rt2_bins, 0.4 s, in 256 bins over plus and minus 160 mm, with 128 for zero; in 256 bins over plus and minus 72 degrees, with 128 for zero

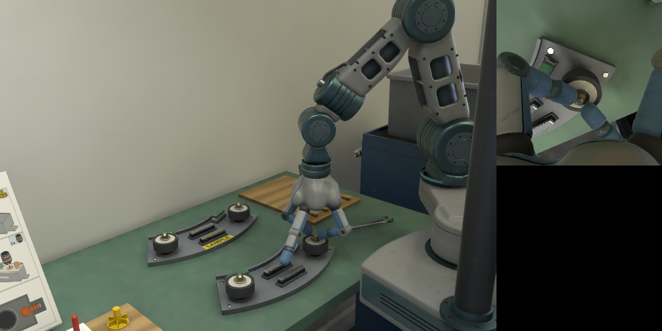R 336 143 41, 0 0 -100, -93 -37 0, 13, tips 0 -16 127, 124 0 138, 0 16 128, -124 0 138. Camera -448 787 582, 80 -49 -34, -53 -85 -4

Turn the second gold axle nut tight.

0 128 128 128 128 128 128 250 128 131 128 128 128 128 128 124 128 128 128 128
